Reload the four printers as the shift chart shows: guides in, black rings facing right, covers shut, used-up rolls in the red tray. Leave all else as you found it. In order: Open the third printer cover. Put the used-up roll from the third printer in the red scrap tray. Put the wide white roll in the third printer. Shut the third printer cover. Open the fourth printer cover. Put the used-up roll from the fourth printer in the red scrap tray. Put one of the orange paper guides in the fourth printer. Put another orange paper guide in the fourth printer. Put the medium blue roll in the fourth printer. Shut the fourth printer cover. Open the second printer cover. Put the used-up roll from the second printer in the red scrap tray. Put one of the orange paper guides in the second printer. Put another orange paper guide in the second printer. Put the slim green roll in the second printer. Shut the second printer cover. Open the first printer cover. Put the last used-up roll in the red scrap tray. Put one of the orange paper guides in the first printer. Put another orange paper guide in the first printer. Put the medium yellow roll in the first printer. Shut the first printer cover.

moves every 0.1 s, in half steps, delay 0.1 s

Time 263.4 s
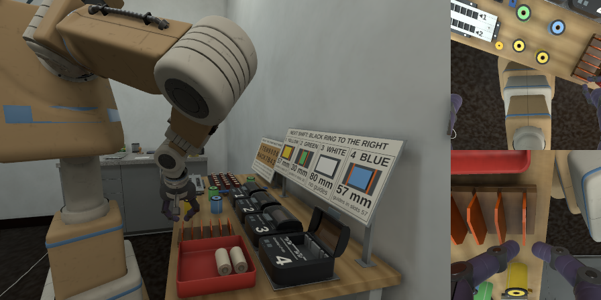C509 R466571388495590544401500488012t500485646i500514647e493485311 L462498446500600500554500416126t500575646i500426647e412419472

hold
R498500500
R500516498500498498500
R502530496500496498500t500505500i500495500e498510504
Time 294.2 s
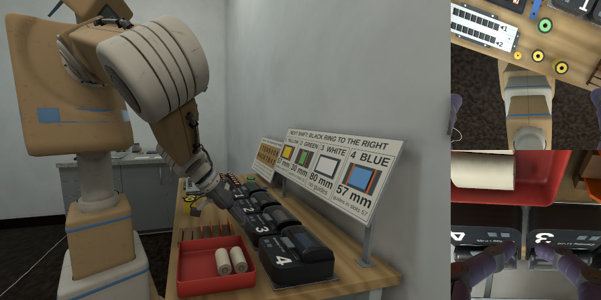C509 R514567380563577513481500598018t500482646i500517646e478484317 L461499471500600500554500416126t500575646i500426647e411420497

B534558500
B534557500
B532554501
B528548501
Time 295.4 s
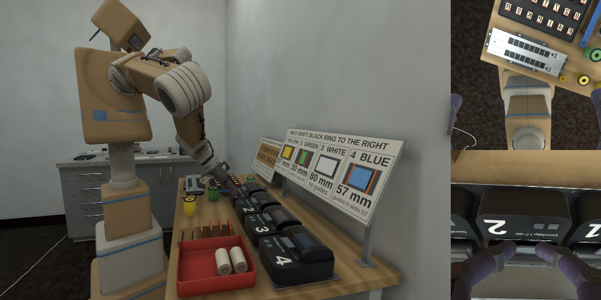C509 R512567422563577513481499598018t500482646i500517646e476483360 L459498513500600500554500416126t500575646i500426647e409420539

hold
hold
hold
hold
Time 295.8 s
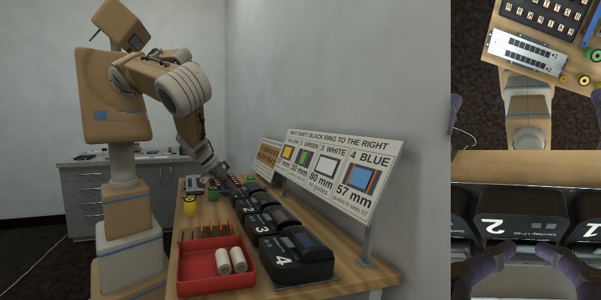C509 R512567423563577513481500598018t500482646i500517646e476483360 L459498513500600500555500416126t500575646i500426647e409420539

hold
R498498502
R516496502
R534498502
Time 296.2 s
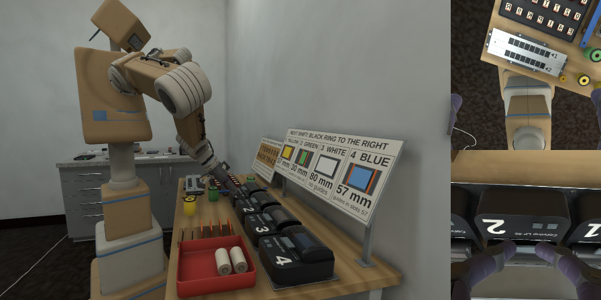C509 R513567423563577513481500598018t500482646i500517646e477483360 L459498513500600500555500416126t500575646i500426647e409420539

R532512500498502500500
R520528502
R514530502
R512524503
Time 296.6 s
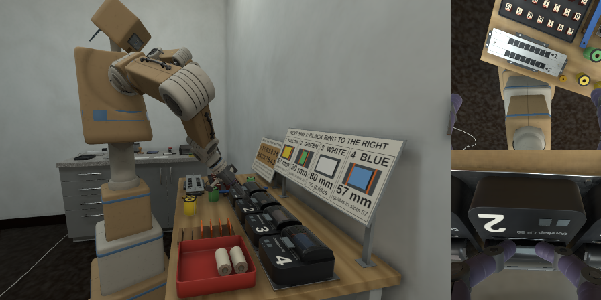C509 R519572423563577512482500598018t500482646i500517646e478485362 L459498513500600500555500416126t500575646i500426647e409420539

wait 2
R498498500
hold
R498494500
R504476502
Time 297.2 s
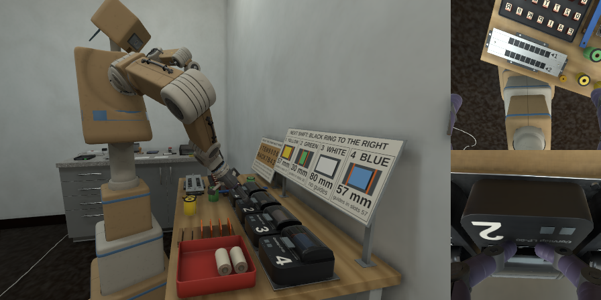C509 R520573423563577512482500598018t500483646i500517646e479486363 L459498513500600500555500416126t500575646i500426647e409420539

R511454505502498498500
R527436507
R541432509
R555436510
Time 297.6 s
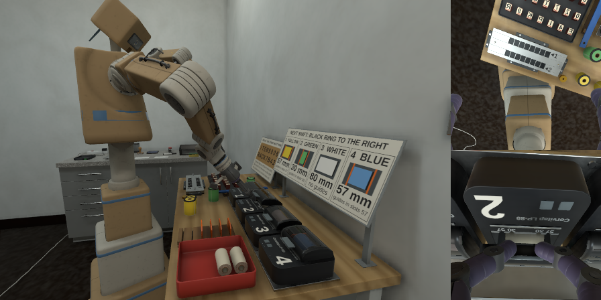C509 R525564424563576513481499598018t500482646i500517646e479481362 L459498513500600500555500416126t500575646i500426647e409420539

R563444511
R569456514
R575466514t500495500i500505500
R571482514t500493500
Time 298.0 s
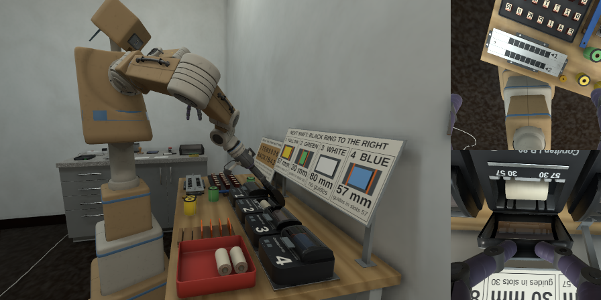C509 R538554426563576513481499598017t500483646i500517646e483479365 L459498513500600500555500416126t500575646i500426647e409420539

R561494513t500492500
R545500511
R531500508
R514498504t500501500
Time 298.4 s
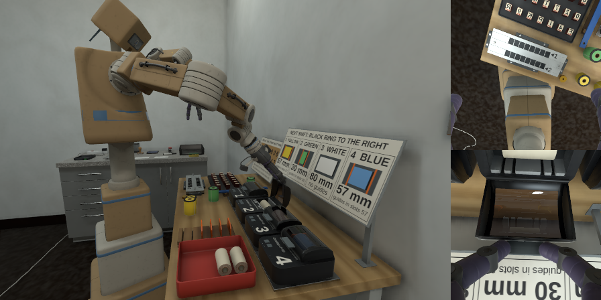C509 R550554429563577513481499598030t500475646i500521646e486481370 L459499513500600500555500416126t500575646i500426647e409419539

R502496502t500502500
hold
hold
R494486501498502500500t500494500i500508500
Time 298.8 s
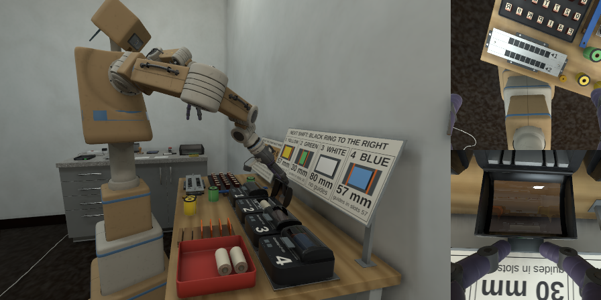C509 R552554429563576513481499598028t500477646i500521646e486481370 L459498513500600500555500416126t500575646i500426647e409419539

R486476498t500485500i500519500
R466480496497502506500i500517500
R449496490497500512500i500511500
R445520490496500516500i500503500
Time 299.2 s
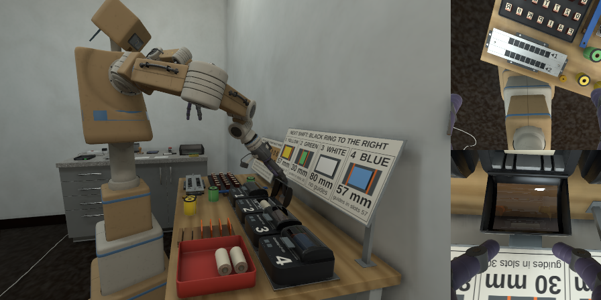C509 R546552428560579511481500598058t500463646i500538646e486480369 L459498513500600500555500416126t500575646i500426647e409419539

R451542491496500518500e503504506
R458560493496500522500
R470562495495500524500
R476562497495500524500
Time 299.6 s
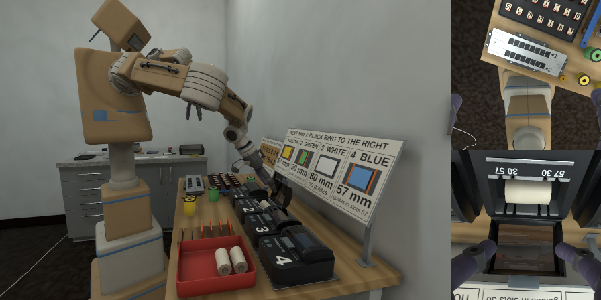C509 R538563426548587509481501598059t500462646i500538646e487482371 L459498513500600500555500416126t500575646i500426647e409420539

R484552498496500520500
R490530499
R494508501500500504500
hold
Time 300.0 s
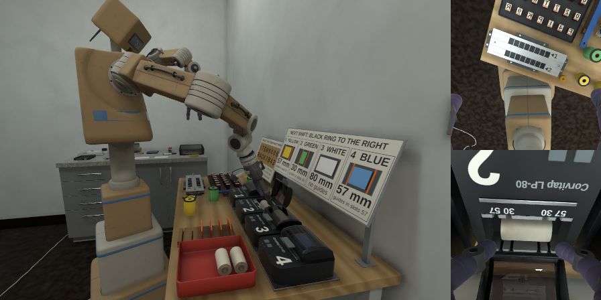C509 R535571426540591507481500598059t500462646i500538646e488485374 L459498513500600500555500416126t500575646i500426647e409420539

hold
R502516500
R506532501t500505500i500495500
R504528500
R498512500i500495500
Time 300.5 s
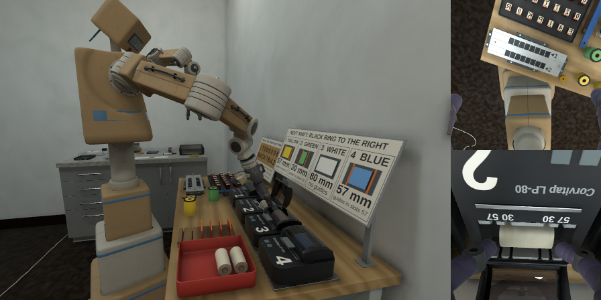C509 R537576426540591507481501598056t500464646i500536647e488487376 L459498513500600500555500416126t500575646i500426647e409420539

Rt500502500
Rt500507499i500490498
Rt500512498i500483497
Rt500514497i500481495
